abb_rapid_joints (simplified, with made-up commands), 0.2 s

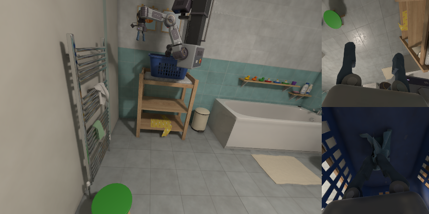R joints 123 37 44 99 63 -16 103, 419 -272 1035, 8 -7 -99, 69 -71 10, 2. L joints 161 8 -41 72 -77 -84 36, 353 369 1323, 0 0 -100, 0 -100 0, 72. Torso joints 579. Base. Camera -482 1412 1303, 43 -80 -41, -85 -51 12
T_ROB_R: MoveAbsJ [123.4,36.7,43.9,99.3,62.5,-16.2,102.9], v10, fine, tool0;
T_ROB_R: g_MoveTo 2.4;
T_ROB_L: MoveAbsJ [161.4,8.1,-40.7,72.1,-77.2,-83.7,36.1], v10, fine, tool0;
T_ROB_L: g_MoveTo 72.0;
Set_torso [578.9];
Set_base [0.0,0.0,0.0];

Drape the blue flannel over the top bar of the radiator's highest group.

T_ROB_R: MoveAbsJ [132.9,37.1,43.8,100.8,67.4,-19.6,97.6], v300, fine, tool0;
T_ROB_R: g_MoveTo 0.2;
T_ROB_L: MoveAbsJ [161.4,8.1,-40.8,72.1,-77.2,-83.7,36.1], v10, fine, tool0;
